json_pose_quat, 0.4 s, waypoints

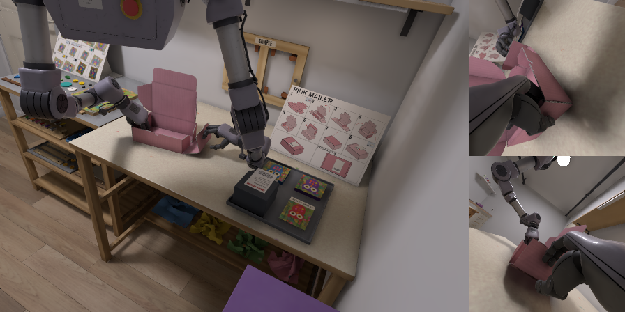R 227 -228 56, 27 70 -66, 24 61 76, 37, tips 15 21 124, 23 72 125, 5 73 125, -11 40 66, -27 38 60. L 294 81 32, 41 5 -91, 20 97 14, 3, tips 13 -36 124, 21 -54 121, 5 -54 120, -12 -43 56, -28 -40 51. Base. Camera -765 -271 676, 82 -6 -56, 1 -99 12
{"right": {"position": [0.227, -0.228, 0.056], "rotation": [0.075, 0.171, 0.894, 0.408], "gripper": 0.037, "thumb": [0.015, 0.021, 0.124], "index": [0.023, 0.072, 0.125], "middle": [0.005, 0.073, 0.125], "ring": [-0.011, 0.040, 0.066], "little": [-0.027, 0.038, 0.060]}, "left": {"position": [0.294, 0.081, 0.032], "rotation": [0.203, 0.115, 0.971, 0.049], "gripper": 0.003, "thumb": [0.013, -0.036, 0.124], "index": [0.021, -0.054, 0.121], "middle": [0.005, -0.054, 0.120], "ring": [-0.012, -0.043, 0.056], "little": [-0.028, -0.040, 0.051]}, "base": [0.000, 0.000, 0.000]}

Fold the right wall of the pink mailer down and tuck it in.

{"right": {"position": [0.235, -0.196, 0.060], "rotation": [0.072, 0.164, 0.894, 0.411], "index": [0.023, 0.073, 0.126], "middle": [0.005, 0.072, 0.124]}, "left": {"position": [0.291, 0.082, 0.027], "rotation": [0.199, 0.117, 0.972, 0.046], "gripper": 0.000, "thumb": [0.020, -0.069, 0.109], "index": [0.020, -0.044, 0.117], "middle": [0.005, -0.045, 0.115], "ring": [-0.012, -0.044, 0.057], "little": [-0.027, -0.039, 0.051]}, "base": [0.001, -0.001, 0.000]}
